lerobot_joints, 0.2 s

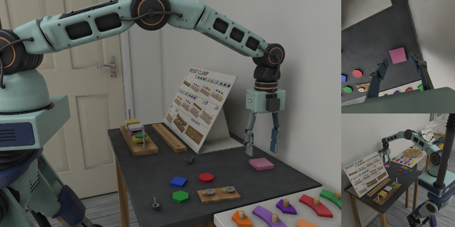R joints 7 70 20 49 -21 63 -87, 703 12 62, 0 0 -100, 99 11 0, 70. Torso joints 379. Base. Camera 355 -714 386, 9 96 -26, 99 -10 -3
{"j1.pos": 7.4, "j2.pos": 69.8, "j3.pos": 20.5, "j4.pos": 49.5, "j5.pos": -21.3, "j6.pos": 63.5, "j7.pos": -86.7, "grip.pos": 51, "t1.pos": 379.5, "forward.pos": 0.0, "left.pos": 0.0, "turn_left.pos": 0.0}

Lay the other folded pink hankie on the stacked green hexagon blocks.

{"j1.pos": 7.4, "j2.pos": 69.9, "j3.pos": 20.4, "j4.pos": 49.5, "j5.pos": -21.3, "j6.pos": 63.2, "j7.pos": -86.7, "grip.pos": 51, "t1.pos": 379.4, "forward.pos": 0.0, "left.pos": 0.0, "turn_left.pos": 0.0}
